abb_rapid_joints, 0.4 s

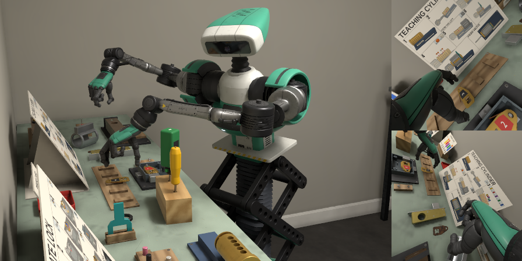R joints 108 115 -74 121 106 -75 -11, 365 -443 180, 1 -1 -100, 95 32 1, 30, tips 16 16 107, 16 78 108, 6 44 74, -10 41 66, -22 39 59. L joints 98 19 -85 91 68 -60 33, 549 -99 75, 2 -3 -100, -73 68 -3, 82, tips 15 2 124, 24 -95 125, 6 -95 125, -10 -41 65, -21 -40 59. Torso joints 201. Base. Camera 1436 1102 577, -69 -67 -26, -69 72 -1
T_ROB_R: MoveAbsJ [108.4,114.6,-74.4,120.6,106.0,-74.8,-11.4], vmax, fine, tool0;
T_ROB_R: g_MoveTo 29.6;
T_ROB_R: Set_thumb [16.0,16.2,106.8];
T_ROB_R: Set_index [15.9,78.0,107.7];
T_ROB_R: Set_middle [6.3,43.6,73.9];
T_ROB_R: Set_ring [-9.8,40.6,65.8];
T_ROB_R: Set_little [-21.6,38.6,59.2];
T_ROB_L: MoveAbsJ [97.7,19.3,-85.2,90.7,67.9,-59.9,33.4], vmax, fine, tool0;
T_ROB_L: g_MoveTo 82.4;
T_ROB_L: Set_thumb [14.7,2.1,124.2];
T_ROB_L: Set_index [24.0,-95.2,125.2];
T_ROB_L: Set_middle [6.0,-95.4,124.9];
T_ROB_L: Set_ring [-10.0,-40.7,65.5];
T_ROB_L: Set_little [-21.2,-39.6,59.1];
Set_torso [200.8];
Set_base [0.0,0.0,0.0];

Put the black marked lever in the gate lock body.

T_ROB_R: MoveAbsJ [108.5,114.6,-74.3,120.5,106.1,-74.9,-11.4], vmax, fine, tool0;
T_ROB_R: g_MoveTo 29.5;
T_ROB_R: Set_thumb [15.9,15.9,106.5];
T_ROB_R: Set_index [16.1,78.3,107.9];
T_ROB_R: Set_middle [6.3,43.8,73.6];
T_ROB_R: Set_ring [-9.9,40.4,65.3];
T_ROB_R: Set_little [-21.1,38.8,58.6];
T_ROB_L: MoveAbsJ [96.5,15.4,-88.1,87.8,58.6,-62.9,48.6], vmax, fine, tool0;
T_ROB_L: g_MoveTo 82.8;
T_ROB_L: Set_thumb [14.6,2.0,124.3];
T_ROB_L: Set_index [23.6,-95.3,125.1];
T_ROB_L: Set_middle [5.9,-95.1,125.0];
T_ROB_L: Set_ring [-10.1,-40.7,65.0];
T_ROB_L: Set_little [-20.9,-39.6,59.2];
Set_base [-0.1,0.1,0.0];
